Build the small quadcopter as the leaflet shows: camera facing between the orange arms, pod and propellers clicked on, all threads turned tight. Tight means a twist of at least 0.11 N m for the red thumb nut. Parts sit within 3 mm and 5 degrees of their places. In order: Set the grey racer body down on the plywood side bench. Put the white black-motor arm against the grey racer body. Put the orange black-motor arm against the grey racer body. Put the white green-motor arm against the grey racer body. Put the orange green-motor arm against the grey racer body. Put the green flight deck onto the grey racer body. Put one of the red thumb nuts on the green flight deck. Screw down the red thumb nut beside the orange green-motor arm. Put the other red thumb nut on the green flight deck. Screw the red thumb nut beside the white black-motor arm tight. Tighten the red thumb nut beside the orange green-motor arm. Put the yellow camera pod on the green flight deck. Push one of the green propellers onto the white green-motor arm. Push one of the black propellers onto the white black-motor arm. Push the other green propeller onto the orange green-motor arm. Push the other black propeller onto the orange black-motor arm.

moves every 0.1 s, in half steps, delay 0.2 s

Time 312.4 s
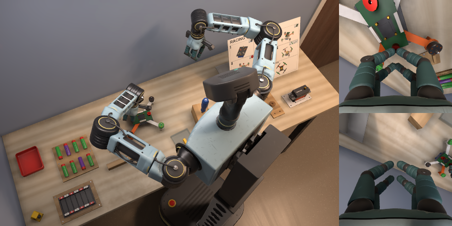C561 R535801491500600500438500422005t519489631i519510631m481510631r481489631e610763487 L459852438483598502488500401001t519509629i519492630m481495629r481505629e448761372

Lt500490495i500517491m500514492r500486492
L501498497t500493497i500512494m500510495r500491495
L501496497t500501500i500502499m500499500r500501500
L501492497t499506502i500494501m500491502r500509502
L501490497t499508502i500492501m500489502r500510502
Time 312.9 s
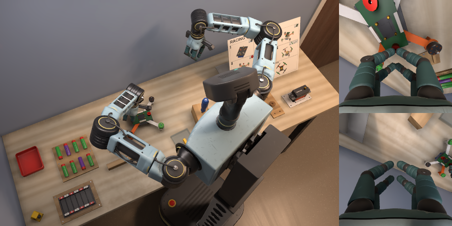C561 R535801491500600500438500422005t519489631i519510631m481510631r481489631e610763487 L459852438483598502488500401001t519509630i519492630m481495629r481506629e448761372

L499490498i500491501
L499494498t500503500i500495501m500495501
L499496498i500498500
hold
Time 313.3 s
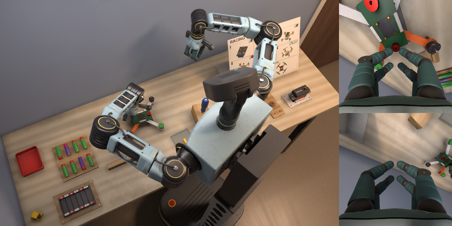C561 R535801491500600500438500422005t519489631i519510631m481510631r481489631e610763487 L459850438483598502488500401016t518516631i519484631m481485631r481515631e448760372

hold
L499500494500478500500t500495500i500505500m500505500r500495500
L500500489500458500500
L500500489500440500500
L502500488500440500500t500498500i500504499m500505499r500496499e507500510
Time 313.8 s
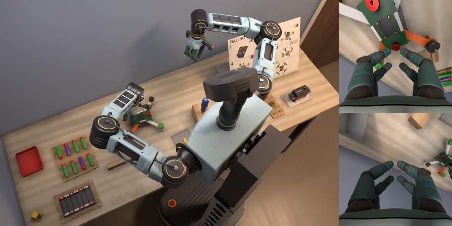C561 R535801491500600500438500422005t519489631i519510631m481510631r481489631e610763487 L459850438483598501493500400013t518514631i519485631m481486631r481514631e448760372

L501500491500456500500t500492496i500513494m500514494r500487494
Lt500497499i500505498m500506498r500495498
L501502497t500500501i500499501m500498501r500501501
L501506497t500503502
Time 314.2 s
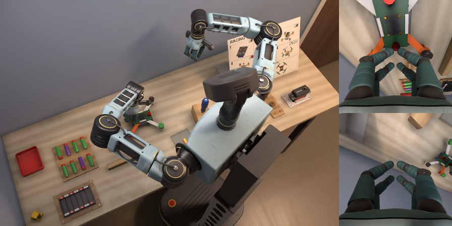C561 R535801491500600500438500422005t519489631i519510631m481510631r481489631e610763487 L459850436483598496524500403000t518508629i519493629m481494629r481507629e448760373

L501510497
L501512497
L499512498
L498514496
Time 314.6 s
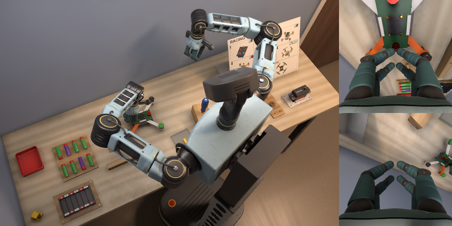C561 R535801491500600500438500422005t519489631i519510631m481510631r481489631e610763487 L459852436483598495525500403004t518510631i519490631m481491631r481509631e449761374

L498520496
L498524496i500499501
hold
L498524496
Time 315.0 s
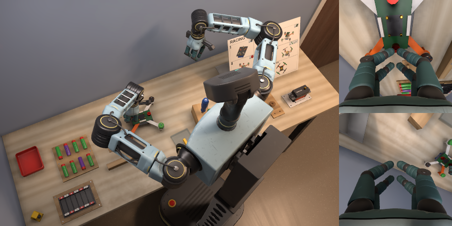C561 R535801491500600500438500422005t519489631i519510631m481510631r481489631e609763487 L459852436483599496525500403004t518510630i519490630m481490631r481510631e449761374

L497524499499510503500i500498501
L498524501499522503500t501501502i500498502
L497524503499540503500t501501501i500499501m500501499r500499499
L498524505499552503500t500497499i500506498m500507497r500493497
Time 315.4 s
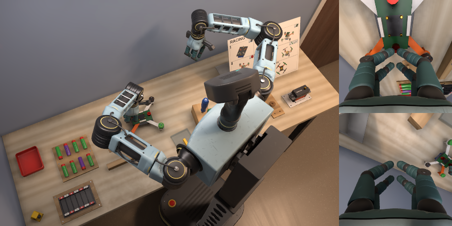C561 R535801491500600500438500422005t519489631i519510631m481510631r481489631e609763487 L459852436484599497523501403004t518510630i519490630m481490631r481510631e448761374

L498524505499552503500t500493497i500512495m500513494r500487494
L497524503499544503500t500490496i500516493m500517492r500484492
L496524502499528503500t500487494i500521489m500521488r500480488
L497522499t499485493i500524487m500523486r500477486
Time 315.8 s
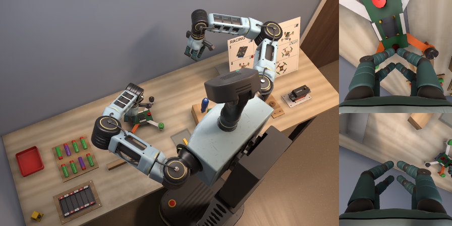C561 R535801491500600500438500422005t519489631i519510631m481510631r481489631e609763487 L459852437484599501497501400001t519509629i519492629m481494629r481506629e448761373

L499514498t499484493i500524486m500523485
L498506496i500525486m500523485r500477486
L499502498
L499498498
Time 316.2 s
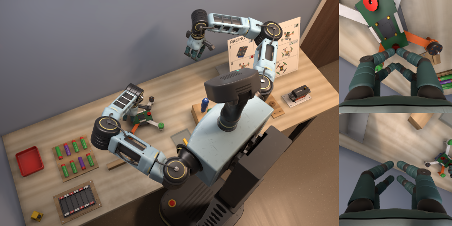C561 R535801491500600500438500422005t519489631i519510631m481510631r481489631e609763487 L459852438484599502488500401001t519509629i519492629m481495629r481505629e448761372

Li500524486m500522486
L500498496t499486493i500522488m500520488r500480488
Lt499488494i500519489m500518489r500482490
Lt499489495i500517491m500516491r500485492
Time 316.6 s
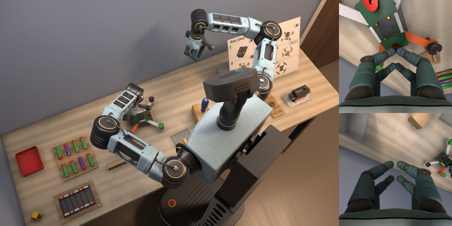C561 R535801491500600500438500422005t519489631i519510631m481510631r481489631e609763487 L459852438483599502488500401001t519509629i519492630m481495629r481505629e448761373

Lt499491496i500515492m500514492r500486493
Li500514493m500513493r500487493
Lt499493497i500512494m500511494r500489494
L501498497t499498499i500505498m500503498r500497498
L499494498t499505501i500495500m500493501r500507501
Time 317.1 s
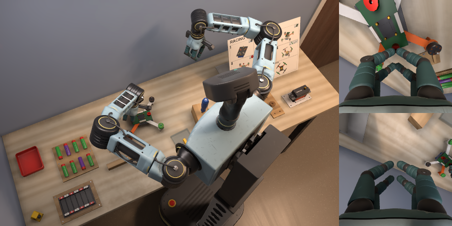C561 R535801491500600500438500422005t519489631i519510631m481510631r481489631e610763487 L459852438483598502488500401001t519509629i519492630m481495629r481506629e448760372

L499492498t500507502i500492502m500490502r500510502
L499490498t500508502i500491502
L501492497t500504501i500494501
L501494497
